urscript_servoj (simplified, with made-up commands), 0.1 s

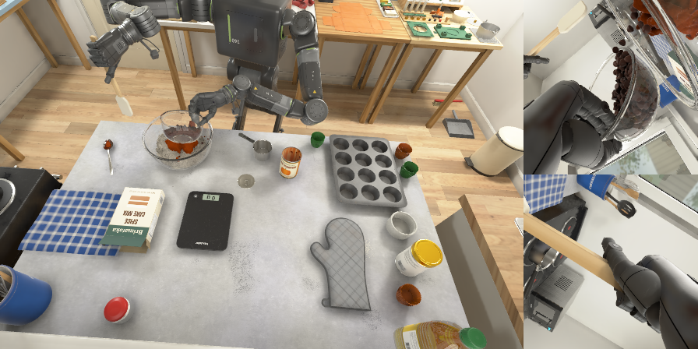R joints 93 55 -78 118 22 -95 -7, 530 -350 373, 39 -89 -24, 90 42 -10, 0, tips 65 98 76, 23 44 58, 5 45 53, -13 42 47, -28 38 45. L joints 46 28 -68 122 -20 -56 -21, 504 2 215, 98 17 -3, -17 99 2, 0, tips 12 -35 124, 23 -46 123, 5 -51 126, -13 -60 124, -26 -66 109. Torso joints 382. Base. Camera 1067 416 865, -55 -17 -82, -35 94 4
right: servoj([1.6316, 0.9576, -1.3631, 2.0621, 0.3881, -1.6632, -0.1272])
right: rq_move(255)
right: set_thumb([0.065, 0.098, 0.076])
right: set_index([0.023, 0.044, 0.058])
right: set_middle([0.005, 0.045, 0.053])
right: set_ring([-0.013, 0.042, 0.047])
right: set_little([-0.028, 0.038, 0.045])
left: servoj([0.8100, 0.4859, -1.1951, 2.1209, -0.3498, -0.9832, -0.3717])
left: rq_move(255)
left: set_thumb([0.012, -0.035, 0.124])
left: set_index([0.023, -0.046, 0.123])
left: set_middle([0.005, -0.051, 0.126])
left: set_ring([-0.013, -0.060, 0.124])
left: set_little([-0.026, -0.066, 0.109])
set_torso([0.382])
set_base([0.000, 0.000, 0.0000])

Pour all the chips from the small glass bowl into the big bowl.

right: servoj([1.6311, 0.9577, -1.3629, 2.0626, 0.3878, -1.6633, -0.1264])
right: set_thumb([0.064, 0.095, 0.079])
right: set_index([0.023, 0.045, 0.056])
right: set_middle([0.006, 0.047, 0.053])
right: set_ring([-0.012, 0.043, 0.047])
left: servoj([0.8059, 0.4717, -1.2652, 2.1053, -0.5047, -0.9833, -0.4466])
left: set_thumb([0.019, -0.068, 0.108])
left: set_index([0.020, -0.042, 0.121])
left: set_middle([0.005, -0.041, 0.120])
left: set_ring([-0.012, -0.045, 0.117])
left: set_little([-0.028, -0.066, 0.109])
